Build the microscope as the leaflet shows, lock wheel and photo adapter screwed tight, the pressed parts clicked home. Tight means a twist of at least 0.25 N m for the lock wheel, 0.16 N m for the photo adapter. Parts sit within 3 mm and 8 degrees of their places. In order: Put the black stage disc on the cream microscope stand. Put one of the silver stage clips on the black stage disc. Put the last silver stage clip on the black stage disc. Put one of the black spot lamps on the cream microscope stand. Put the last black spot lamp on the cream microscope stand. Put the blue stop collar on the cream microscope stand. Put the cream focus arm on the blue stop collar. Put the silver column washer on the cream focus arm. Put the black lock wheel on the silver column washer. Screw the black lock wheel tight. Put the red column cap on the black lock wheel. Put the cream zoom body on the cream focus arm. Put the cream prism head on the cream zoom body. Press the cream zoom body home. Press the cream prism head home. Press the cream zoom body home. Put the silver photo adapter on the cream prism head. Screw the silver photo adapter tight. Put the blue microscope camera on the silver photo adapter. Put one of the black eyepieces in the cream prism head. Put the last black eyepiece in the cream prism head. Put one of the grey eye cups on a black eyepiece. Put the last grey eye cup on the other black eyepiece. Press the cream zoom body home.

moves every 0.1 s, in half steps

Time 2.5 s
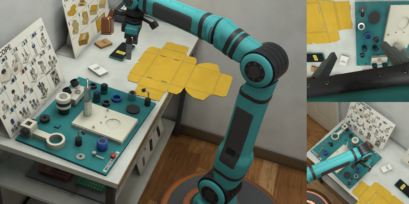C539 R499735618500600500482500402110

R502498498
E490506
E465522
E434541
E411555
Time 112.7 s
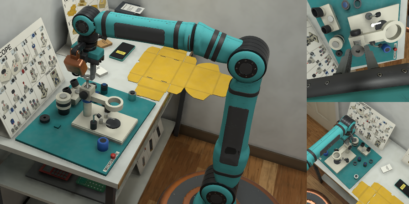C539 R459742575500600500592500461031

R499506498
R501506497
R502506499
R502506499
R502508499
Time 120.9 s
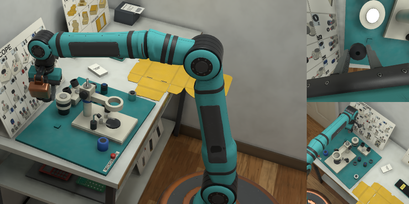C539 R423761567500600500600500499039

R538390503500466500500
R544392504500464500500
R552402509500460498500
R557412510500458498500
R563428512500456500500
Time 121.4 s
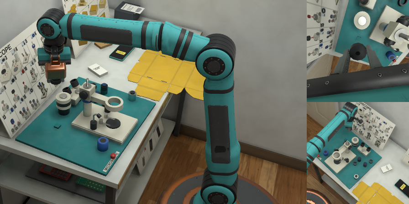C539 R432741568500600500597500526039

R567442513500454500500
R572460517500454500500
R574472519501454498500
R574482520501454498500
R576488520501454498500
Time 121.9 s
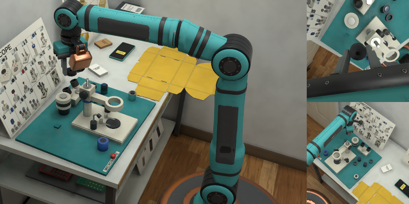C539 R446735572500600500583500556039

R573492519500456500500
R569496517500458500500
R557508513500466500500
R544520511500474500500
R528528506500484500500
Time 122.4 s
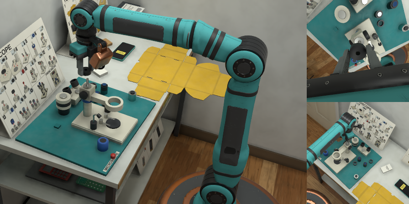C539 R458736575500600500567500575039

R515528502
R507520499
hold
hold
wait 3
R502500499
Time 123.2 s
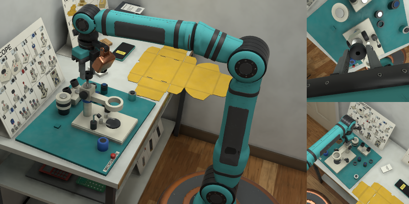C539 R459740575500600500565500576039

R500502497
R500504497
R502504499
R500504500
R501504502
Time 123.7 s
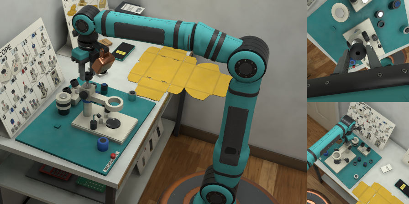C539 R459741575500600500565500576039

R502504499
R502506499
R502506499
R502506499
R502504499
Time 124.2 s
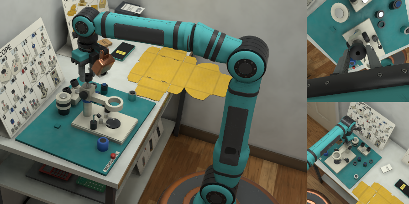C539 R459743575500600500565500576039

R502504499
R502506499
R502506499
R502506499
R502506499
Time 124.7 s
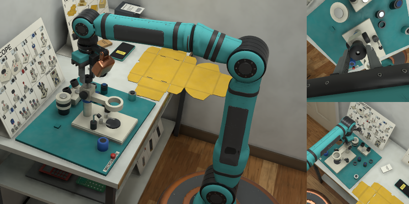C539 R459744575500600500565500576039

R502506499
R502508499
R502508499
R502508499
R502506499
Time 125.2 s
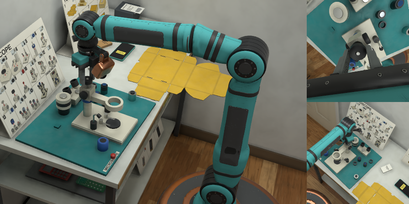C539 R459746575500600500565500576039

R502506499
R502506499
R502506499
R502506499
R502506499
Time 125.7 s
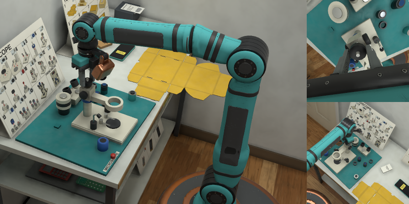C539 R459748575500600500565500576039

R502506499
R502498499
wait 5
R502498499500516500500
R502498499500546500500
R502500499500574500500
R501500499500590500500
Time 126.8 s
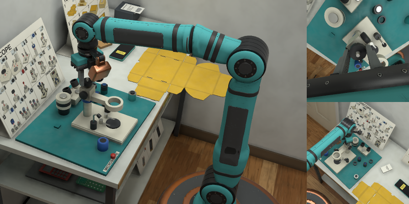C539 R459748575500600500582500557039

R501500498500596500500
R501500498500598500500
R501500498500600500500
R501500498500600500500
R500500498500600500500
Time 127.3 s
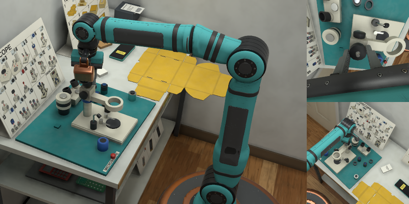C539 R459748575500600500600500491039

R500500498500598500500
R500500498500598500500
R499500498500598500500
R499500498500600500500
R501500497500600500500
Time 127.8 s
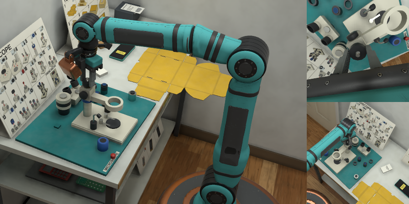C539 R459748575500600500570500429039

R500500497500600500500
R501500498500598500500
R501500498500598500500
R501500498500598500500
R501500498500598500500
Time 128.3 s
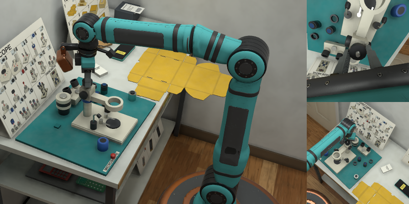C539 R459748575500600500509500400039

R500500498500598500500
R500500498500600500500
R500500498500600500500
R499502498500600500500
R499500498500598500500
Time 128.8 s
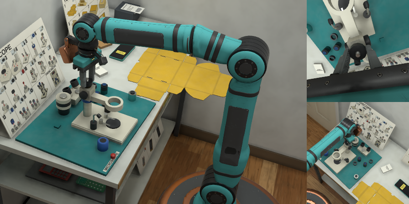C539 R459748575500600500442500418039

R499500498500598500500
R500500500500598500500
R500500500500600500500
R500500500500600500500
R500500500500598500500
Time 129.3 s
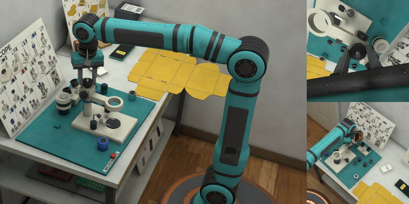C539 R459748575500600500403500475039

R501502498500598500500
R500500498500598500500
R500500498500600500500
R500500500500600500500
R500500500500598500500
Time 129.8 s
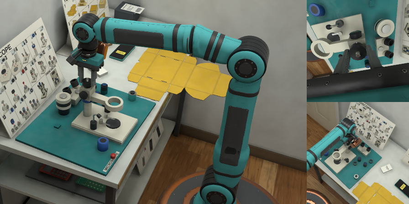C539 R459748575500600500410500543039

R500500500500598500500
R500500500500598500500
R500500500500600500500
R501500499500594500500
R501500498500568500500
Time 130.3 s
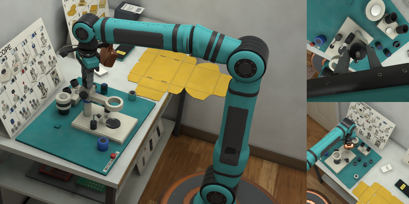C539 R459748575500600500457500590039

hold
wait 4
R503498499500500500514
R503498499500500500508
hold
hold
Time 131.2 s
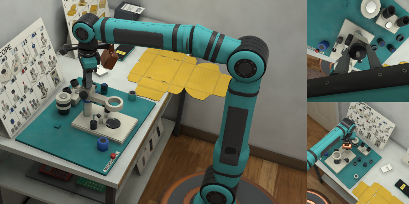C539 R459748575500600500466500594039

hold
hold
hold
R502498501
R502498501500476500500
R502498501500434500500
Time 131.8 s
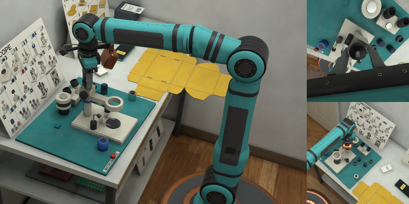C539 R459748575500600500461500592047

R502498501500394500500
R501498498499370502500
R501498498499360502500
R501498499500358500500
R502496499500356500500
